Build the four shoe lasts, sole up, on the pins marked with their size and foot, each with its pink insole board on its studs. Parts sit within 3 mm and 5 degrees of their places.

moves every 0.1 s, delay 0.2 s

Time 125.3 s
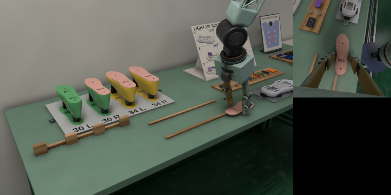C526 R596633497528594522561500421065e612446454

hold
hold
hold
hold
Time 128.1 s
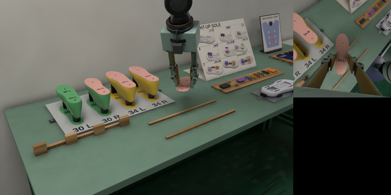C526 R538603493517594529593494464049e604445437

R442500495501486502500
R442500495501486503500
R442499495501486503500
R442500496501486503500
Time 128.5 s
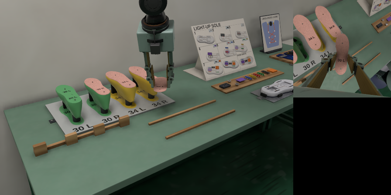C526 R514603491511595531598494483049e593453435

R442500496501486503500
R442500496501486503500
R442500495501486503500
R442500495502487504500
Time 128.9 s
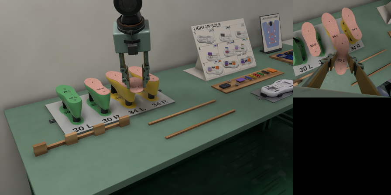C526 R487602490504594533600494505049e582463434

R442500495503487504500
R442500496503487504500
R442501496502487504500
R443501496502487505500
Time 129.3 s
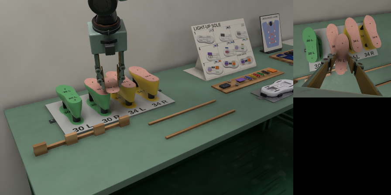C526 R463601488496594534597496523049e571474433

R446503496503488505500
R450505496504489505500
R459510497503491505500
R471513498502493504500
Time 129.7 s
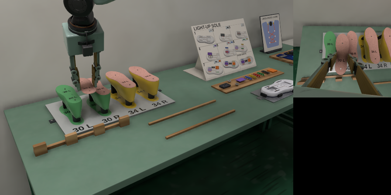C526 R440601486488593534592497539049e560488433

R484510499
R494504499501498502500
hold
hold
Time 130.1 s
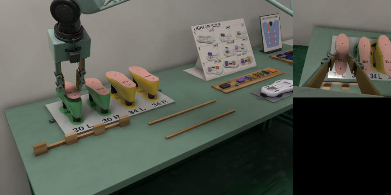C526 R427606486482592535588499548049e554498432

hold
hold
R500501501
R501503501
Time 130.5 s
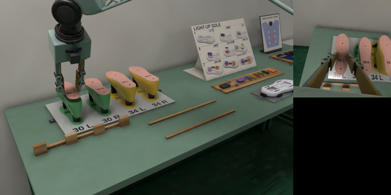C526 R427605485481591536588500548049e555497432

R501504501
R500504500
R500504500
R500505500
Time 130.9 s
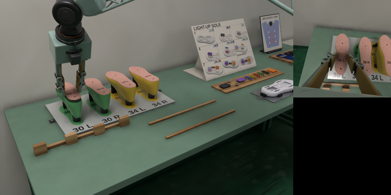C526 R427607486481591536588500548049e555497432

R500505500
R500505500
R500504500
R500500500
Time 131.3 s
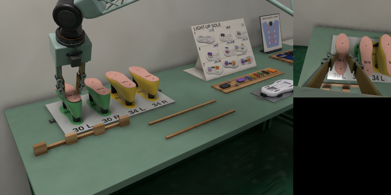C526 R427608486480591536588500548049e554497432

hold
hold
hold
hold
